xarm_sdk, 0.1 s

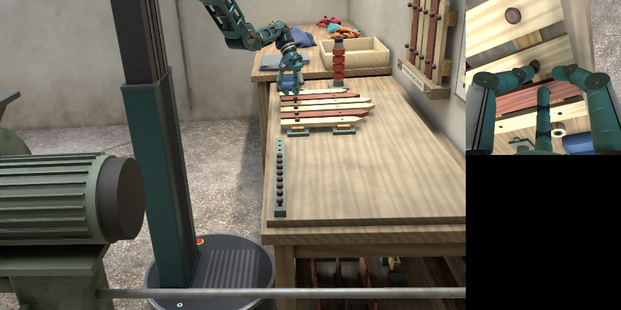R 353 351 868, 0 0 -100, -65 76 0, 26, tips 0 -22 152, 18 11 152, -18 10 152. Base. Camera 347 -1400 1401, -13 90 -42, 99 11 -9
arm.set_servo_cartesian([353.4, 351.5, 867.7, -180.0, 0.0, -139.2])
arm.set_gripper_position(150)
arm.move_thumb(0.0, -22.0, 152.1)
arm.move_index(18.3, 10.6, 152.0)
arm.move_middle(-18.2, 10.5, 152.0)
base.move(0.0, 0.0, 0.0)

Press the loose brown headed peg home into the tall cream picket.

arm.set_servo_cartesian([350.5, 356.5, 859.6, -180.0, -0.1, -139.2])
arm.set_gripper_position(161)
arm.move_thumb(0.0, -22.3, 152.4)
arm.move_index(19.4, 11.3, 152.3)
arm.move_middle(-19.0, 11.1, 152.3)
